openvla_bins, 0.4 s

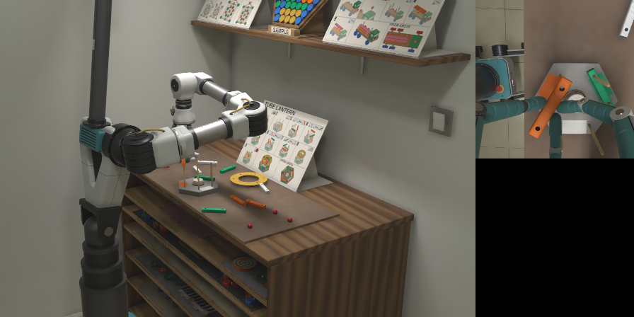R -199 5 2306, 0 95 32, 100 -3 9, 12, tips 0 -19 199, 6 6 198, -8 6 198. Base. Camera 863, 0 -95 -32

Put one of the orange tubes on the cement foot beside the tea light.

128 143 133 128 128 128 0 128 128 128 128 128 128 128 128 128 128 128 128
